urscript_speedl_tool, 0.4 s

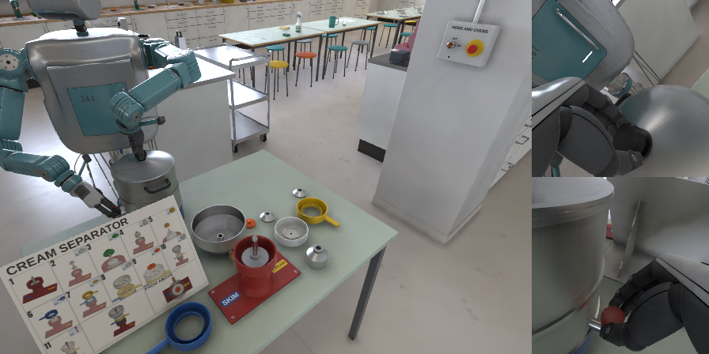R -514 694 797, 39 86 32, 63 0 -77, 19, tips 15 28 125, 20 62 126, 4 62 125. L -418 522 884, -1 100 0, 50 0 -86, 28, tips 15 -23 124, 20 -68 125, 4 -65 125. Base. Camera 824, 0 57 82, 100 0 0

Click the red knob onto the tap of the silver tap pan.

speedl(in_tool([-0.012, -0.002, 0.014, 0.00, 0.00, 0.00]), a=5) # right
rq_move(246) # right
set_thumb([0.007, 0.047, -0.035]) # right
set_index([-0.001, -0.030, -0.022]) # right
set_middle([-0.001, -0.017, -0.009]) # right
speedl(in_tool([0.000, 0.000, 0.000, 0.00, 0.00, 0.00]), a=5) # left
rq_move(219) # left
set_thumb([0.000, 0.000, 0.000]) # left
set_index([0.000, 0.000, 0.000]) # left
set_middle([0.000, 0.000, 0.000]) # left
set_base([0.000, 0.000, 0.000])
